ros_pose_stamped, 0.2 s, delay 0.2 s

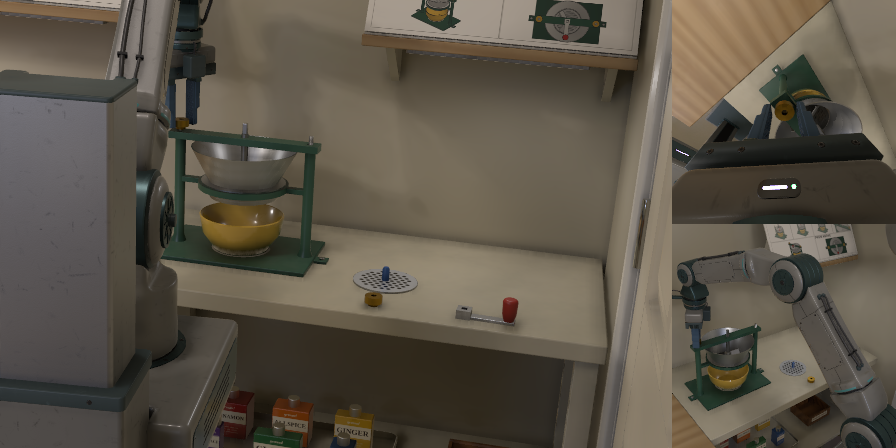R 658 59 1042, 2 0 -100, 78 -63 2, 35. Camera -1149 -338 1468, 95 7 -31, 9 -99 6
pose: {position: {x: 0.6579, y: 0.0587, z: 1.0419}, orientation: {x: 0.902, y: 0.431, z: 0.009, w: 0.006}}
gripper: {position: 0.0350}

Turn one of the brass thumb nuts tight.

pose: {position: {x: 0.6586, y: 0.0577, z: 1.0417}, orientation: {x: 0.608, y: 0.794, z: 0.005, w: 0.009}}
